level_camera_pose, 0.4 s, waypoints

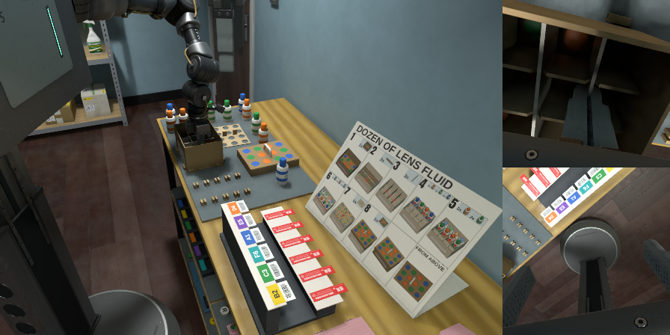R -29 168 554, 0 100 0, -9 0 -100, 110. L -172 665 1059, 0 100 0, 37 0 -93, 2. Base. Camera 730, 0 58 82, 100 -1 0
R493542389500600500491500400110 L457666515500600500537500407002 B500500500

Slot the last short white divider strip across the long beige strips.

L457666515500600500537500407017
